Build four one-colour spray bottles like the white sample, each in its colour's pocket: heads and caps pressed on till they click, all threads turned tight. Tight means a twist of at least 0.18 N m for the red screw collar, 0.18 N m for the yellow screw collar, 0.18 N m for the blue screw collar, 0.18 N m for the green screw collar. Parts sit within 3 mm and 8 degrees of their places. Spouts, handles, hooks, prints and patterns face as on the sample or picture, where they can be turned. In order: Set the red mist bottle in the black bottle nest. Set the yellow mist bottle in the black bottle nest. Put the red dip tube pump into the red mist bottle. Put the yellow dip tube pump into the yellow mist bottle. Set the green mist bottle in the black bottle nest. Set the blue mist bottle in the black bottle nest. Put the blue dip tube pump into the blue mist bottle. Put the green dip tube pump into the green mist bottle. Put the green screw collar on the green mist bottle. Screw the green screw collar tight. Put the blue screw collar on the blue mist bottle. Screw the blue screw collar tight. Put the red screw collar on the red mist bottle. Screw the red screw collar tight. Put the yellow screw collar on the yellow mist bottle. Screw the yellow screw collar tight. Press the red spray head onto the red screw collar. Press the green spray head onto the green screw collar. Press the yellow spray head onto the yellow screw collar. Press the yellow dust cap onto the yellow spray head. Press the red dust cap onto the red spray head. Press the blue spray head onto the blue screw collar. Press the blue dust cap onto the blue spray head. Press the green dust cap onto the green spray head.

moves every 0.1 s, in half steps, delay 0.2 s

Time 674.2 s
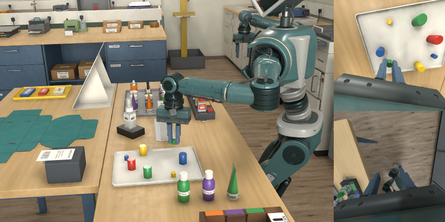C520 R603613758500600500599500515052e674581755 L506638551499600500404499527015e568582509

L522484628500504500500
L522484628500504500500
L522484628503504500500
L522482628503504500500
L522482628501504498500e404470581
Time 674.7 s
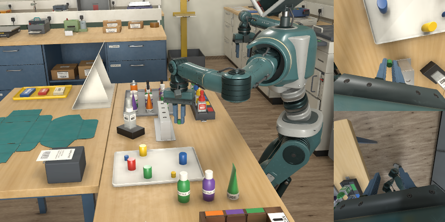C520 R603613758500600500599500514052e674581755 L510633581500600499405500531015e551579516

L521482627500504500500e407462594
L522482628502504501500
L522482628502504501500
L522482628501504498500
L522484628501504498500
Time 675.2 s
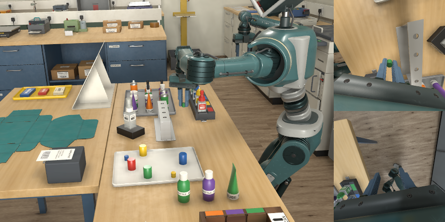C520 R603613758500600500599500515052e674581755 L516629615499600500406500534015e526571538

L523484631502504501500
L522482628502504501500e472478630
L522480628502504501500e485480629
L522482628502504501500e497484630
L522484628501504498500e508490628
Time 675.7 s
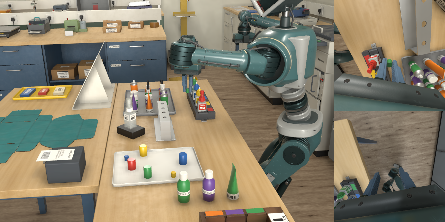C520 R603613758500600500599500514052e674581755 L521624649499600499407500537015e513566571

L521482627501504498500
L519480629502506501500
L521482630
L519482629502504501500
L519484623500504500500
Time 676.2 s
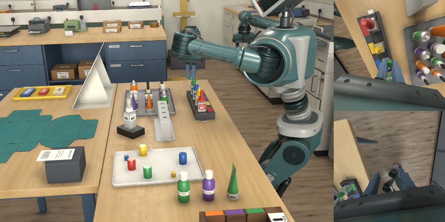C520 R603613758500600500599500515052e674581755 L526619682499600499409500541015e516563605

L519486616502504501500
L516494602502504501500
L509514570
L502528538
L497522515
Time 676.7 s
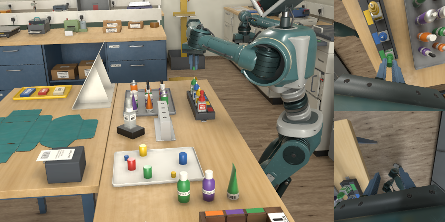C520 R603613758500600500599500514052e674581755 L531616712500600499410500543015e533564636

hold
hold
hold
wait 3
L498512499
L498524499
